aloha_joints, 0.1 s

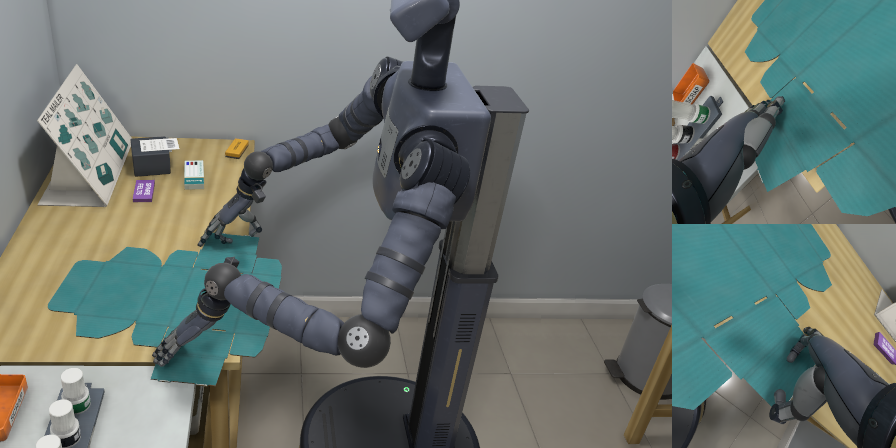R joints 17 43 -41 109 31 -76 37, 435 -219 817, -29 -3 -96, 95 11 -29, 85, tips 15 16 107, 16 78 108, 5 156 98, -18 143 99, -38 123 85. L joints 26 37 -42 96 36 -74 25, 500 215 817, -28 7 -96, -93 21 29, 31, tips 56 -104 74, 27 -144 97, 4 -156 98, -18 -145 97, -40 -122 87. Torso joints 772. Base. Camera 396 1326 1880, -11 -83 -54, -99 9 7
[0.459, 0.644, -0.735, 1.676, 0.623, -1.296, 0.439, 0.32, 0.056, -0.104, 0.074, 0.027, -0.144, 0.097, 0.004, -0.156, 0.098, -0.018, -0.145, 0.097, -0.040, -0.122, 0.087, 0.294, 0.750, -0.714, 1.911, 0.544, -1.324, 0.649, 0.89, 0.015, 0.016, 0.107, 0.016, 0.078, 0.108, 0.005, 0.156, 0.098, -0.018, 0.143, 0.099, -0.038, 0.123, 0.085, 0.772, 0.000, 0.000, 0.000]

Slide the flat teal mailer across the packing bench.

[0.409, 0.672, -0.730, 1.745, 0.613, -1.317, 0.488, 0.29, 0.056, -0.104, 0.074, 0.027, -0.143, 0.097, 0.005, -0.148, 0.107, -0.018, -0.145, 0.097, -0.040, -0.124, 0.085, 0.301, 0.742, -0.717, 1.897, 0.556, -1.337, 0.645, 0.85, 0.015, 0.016, 0.107, 0.016, 0.078, 0.108, 0.003, 0.147, 0.108, -0.018, 0.144, 0.098, -0.038, 0.123, 0.085, 0.771, 0.000, 0.000, 0.000]
